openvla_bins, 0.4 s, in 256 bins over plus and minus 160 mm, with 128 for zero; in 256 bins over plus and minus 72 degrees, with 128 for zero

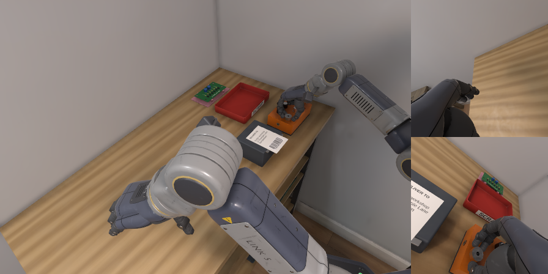R 297 -75 912, 9 71 70, -70 -45 55, 23, tips 16 28 123, 25 66 125, 7 67 125, -10 43 56, -22 42 51. L -86 149 455, 9 70 71, 96 14 -26, 96, tips 15 12 123, 21 -106 124, 4 -106 125, -13 -107 122, -28 -104 102. Base. Camera 697, -9 -70 -71

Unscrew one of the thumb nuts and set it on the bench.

127 129 128 134 177 178 59 128 128 128 128 128 128 128 128 128 128 128 128 128 128 128 128 128 128 128 128 128 255 128 128 128 128 128 128 128 128 128 128 128 128 128 128 128 128 128 128
